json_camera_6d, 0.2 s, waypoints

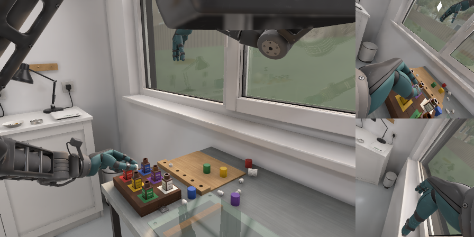R 6 -264 1001, 3 96 26, -27 -24 93, 96, tips 15 -12 123, 21 106 124, 4 106 125, -13 107 122. L -141 145 714, 94 31 18, 11 23 -97, 4, tips 16 -33 124, 16 -59 125, 7 -44 66, -10 -42 59. Camera 432, -3 -96 -27
{"right": {"position": [0.006, -0.264, 1.001], "rotation": [-0.962, 0.103, -0.254, -0.272, -0.244, 0.931], "gripper": 0.096, "thumb": [0.015, -0.012, 0.123], "index": [0.021, 0.106, 0.124], "middle": [0.004, 0.106, 0.125], "ring": [-0.013, 0.107, 0.122]}, "left": {"position": [-0.141, 0.145, 0.714], "rotation": [0.337, -0.923, -0.186, 0.107, 0.234, -0.966], "gripper": 0.004, "thumb": [0.016, -0.033, 0.124], "index": [0.016, -0.059, 0.125], "middle": [0.007, -0.044, 0.066], "ring": [-0.010, -0.042, 0.059]}}

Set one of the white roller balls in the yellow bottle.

{"right": {"position": [0.006, -0.265, 1.000], "rotation": [-0.962, 0.104, -0.254, -0.272, -0.244, 0.931], "gripper": 0.096, "thumb": [0.015, -0.012, 0.123], "index": [0.021, 0.106, 0.124], "middle": [0.004, 0.106, 0.125], "ring": [-0.013, 0.107, 0.122]}, "left": {"position": [-0.140, 0.153, 0.716], "rotation": [0.322, -0.929, -0.182, 0.106, 0.226, -0.968], "gripper": 0.000, "thumb": [0.016, -0.037, 0.123], "index": [0.017, -0.055, 0.124], "middle": [0.007, -0.044, 0.066], "ring": [-0.010, -0.042, 0.059]}}
